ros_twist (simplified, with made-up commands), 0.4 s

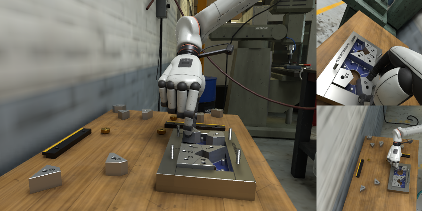R 538 -5 59, -1 3 -100, 11 99 3, 22, tips 21 36 176, 21 96 178, 9 64 89, -14 61 79, -31 59 72. Base. Camera 520 618 243, 16 -97 -20, -99 -16 1

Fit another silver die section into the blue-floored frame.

twist: {linear: {x: 0.000, y: 0.001, z: 0.018}, angular: {x: 0.00, y: 0.00, z: 0.00}}
gripper: {position: 0.025}
thumb: {thumb_x: -0.003, thumb_y: -0.055, thumb_z: 0.013}
index: {index_x: -0.006, index_y: 0.053, index_z: 0.013}
middle: {middle_x: 0.000, middle_y: 0.000, middle_z: 0.000}
ring: {ring_x: 0.000, ring_y: 0.000, ring_z: 0.000}
little: {little_x: 0.000, little_y: 0.000, little_z: 0.000}
cmd_vel: {linear: {x: 0.000, y: 0.000}, angular: {z: 0.000}}
